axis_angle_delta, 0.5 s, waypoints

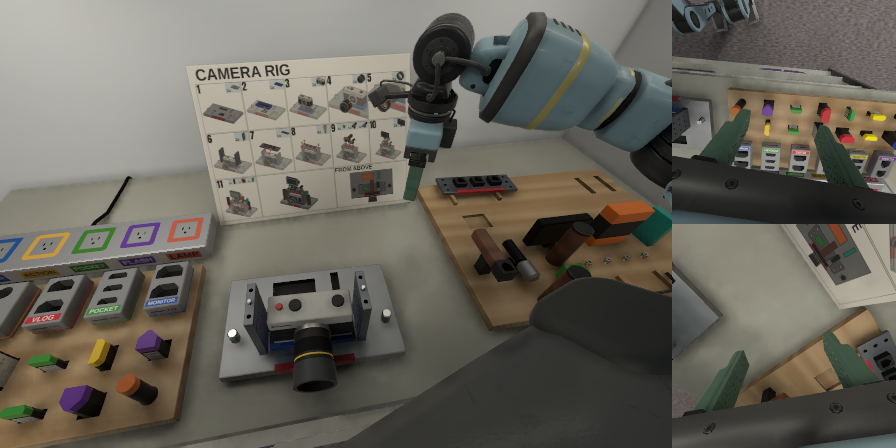R 511 -351 147, -1 0 -100, 72 -69 -1, 80. L 367 271 270, 0 0 -100, 42 91 0, 70. Base. Head -27 47. Camera 200 -36 468, 61 -31 -73, -45 -89 0

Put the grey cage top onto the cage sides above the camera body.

right position: 0.8 -8.8 1.1; rotation: 0.06 -0.09 0.99 8.7
left position: 0.0 0.0 0.0
base: 0.0 0.0 0.0
